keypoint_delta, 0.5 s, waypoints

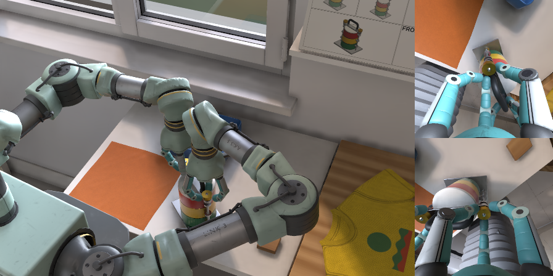R -42 1048 870, 0 100 0, -14 0 -99, 25, tips 0 -18 145, 20 8 146, -19 11 145. L -107 1048 963, 1 100 0, 83 -1 55, 20, tips 0 31 147, 1 -10 141, -13 -2 144. Base. Camera 1205, -3 70 71, 100 4 0

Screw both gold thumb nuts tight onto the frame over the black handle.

R499500500500499495501499504t500499501i496501500m498501501 L498501502494500497502499501t500497499i509504506m502496502 B500500500
